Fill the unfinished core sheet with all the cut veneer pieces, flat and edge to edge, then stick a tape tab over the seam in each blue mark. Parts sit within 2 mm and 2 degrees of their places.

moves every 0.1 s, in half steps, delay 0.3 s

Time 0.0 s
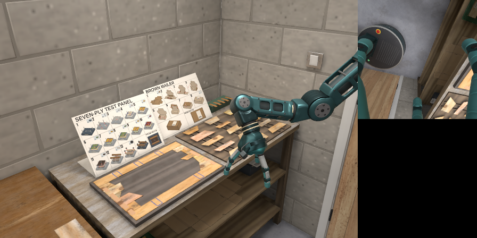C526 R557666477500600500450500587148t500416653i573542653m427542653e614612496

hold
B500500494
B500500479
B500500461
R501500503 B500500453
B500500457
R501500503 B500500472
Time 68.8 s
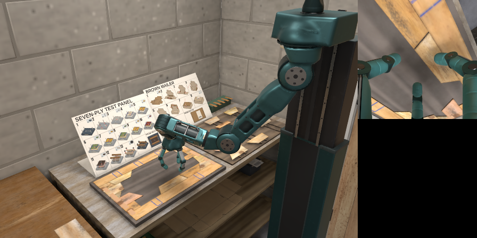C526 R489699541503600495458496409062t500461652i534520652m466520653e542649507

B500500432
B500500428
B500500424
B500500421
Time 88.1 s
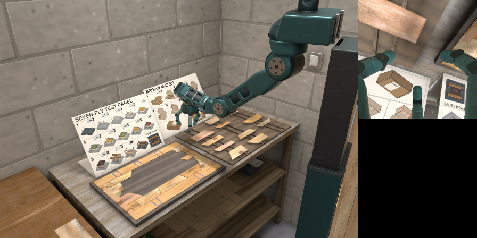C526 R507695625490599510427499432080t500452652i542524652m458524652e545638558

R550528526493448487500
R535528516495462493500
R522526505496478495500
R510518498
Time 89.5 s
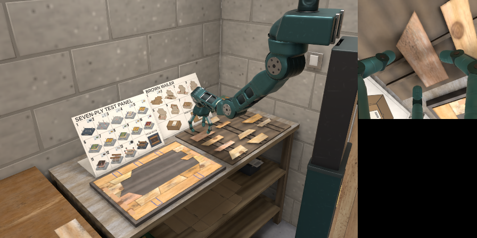C526 R523705633500600500472500404080t500452652i542524652m458524652e555641562

R500514500
R500508500
hold
hold
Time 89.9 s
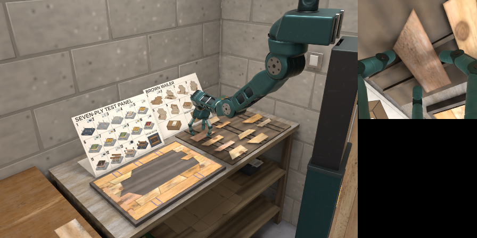C526 R523709633500600500472500404080t500452652i542524652m458524652e554640562

Rt500503500i498499500m502499500
Rt500508500i493496500m507496500
Rt500512500i490494500m510494500
Rt500512500i490494500m510494500
Rt500501500i498499500m502499500
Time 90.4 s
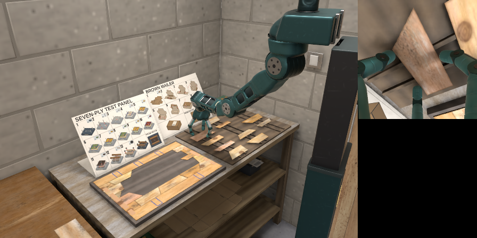C526 R523710633500600500471500404080t500452652i542524652m459524652e554640562

Rt500501499i494497498m505497498
hold
hold
R500498500
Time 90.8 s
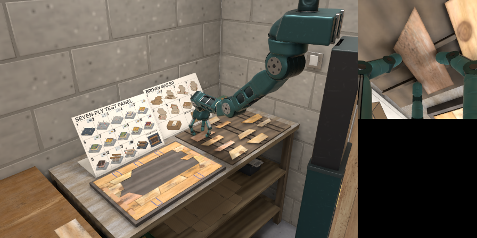C526 R523710633500600500471500404064t500462653i537521653m465520653e554640562

R500494500
R499488502
R500476500
R500466500
R500464500
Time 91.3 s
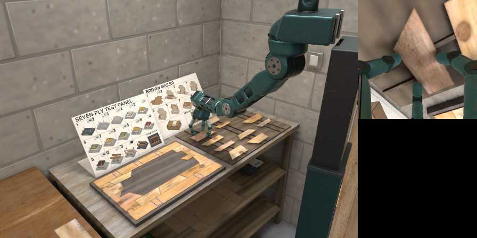C526 R523709633500600500471500404063t500462652i537521652m466520652e554640562

R500466500
R500472500
R500480500
R500490500
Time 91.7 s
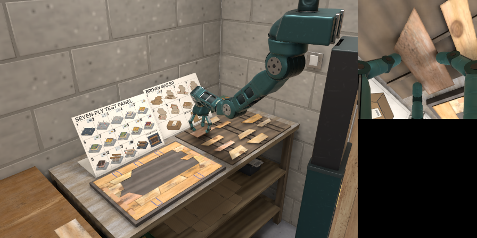C526 R523703633500600500471500404063t500462652i537521652m466520652e555641561

hold
hold
R490496493502506501500
R477492484504516505500
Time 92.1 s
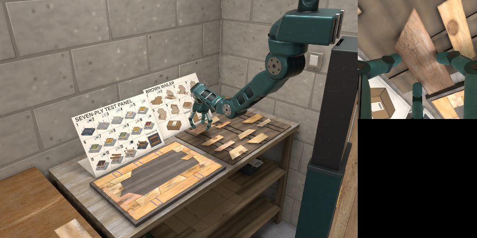C526 R523699633500600500471500404063t500462652i537521652m466520652e555641561

R459490466506528505500
R442490450507540508500
R431490442505548512500
R427488440504554513500
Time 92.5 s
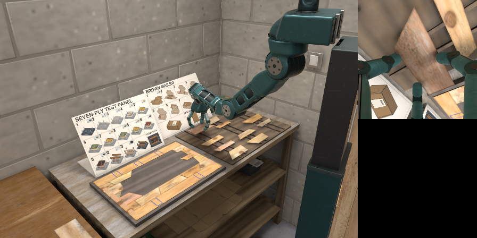C526 R519698631498600502464501407063t500462652i537521652m466520652e554642560

R426486442503556515500
R428484443500556518500
R427484445499554520500
R426486446498554521500
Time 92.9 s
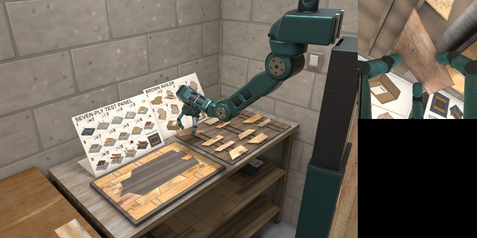C526 R503695617490599510429500430063t500462652i537521652m466520652e544640554

R428488447496556525500
R430488448493554526500
R428488447491554527500
R430490448489554526500
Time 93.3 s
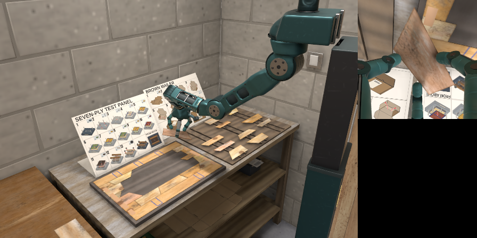C526 R487692605479597516408485465063t500462652i537521652m466520652e536635551

R430490448488552528500
R430490448487550529500
R441494440481552524500
R450496432477552519500
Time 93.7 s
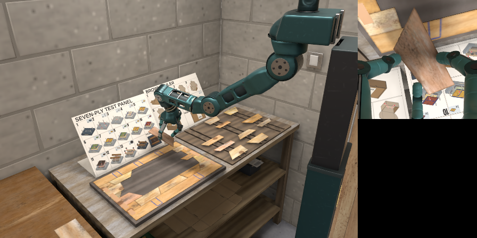C526 R473690595469593519405468500063t500462652i537521652m466520652e531631549

R457498426474552516500
R461500424470554514500
R471502420469552509500
R482504417470552502500
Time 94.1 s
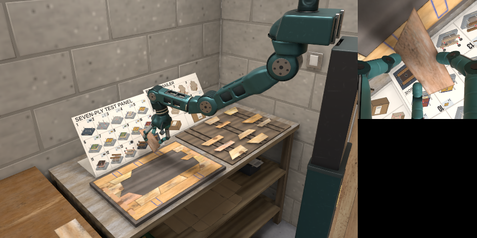C526 R459689579462590520422457545063t500462652i537521652m466520652e526629545

R493508413468552497500
R498510411470550493500
R501512411471550490500
R503512411472552488500
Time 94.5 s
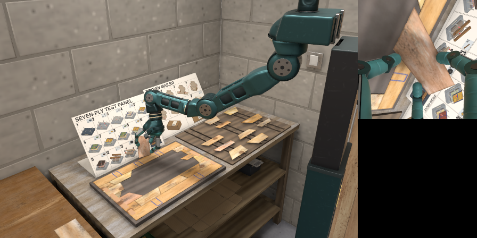C526 R455690561466593514448469580063t500462652i537521652m466520652e525631540

R503512411474552485500
R503516411477554484500
R504522412481554484500
R506530413483550480500
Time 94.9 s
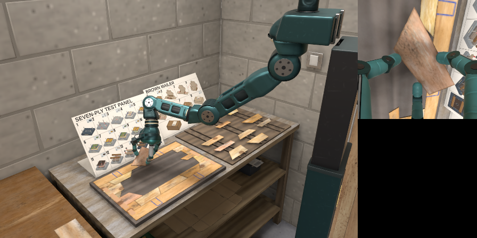C526 R455692541479598506481491598063t500462652i537521652m466520652e526635534

R510536420486546479500
R513540430490540479500
R515536454495526484500
R514530478498512490500
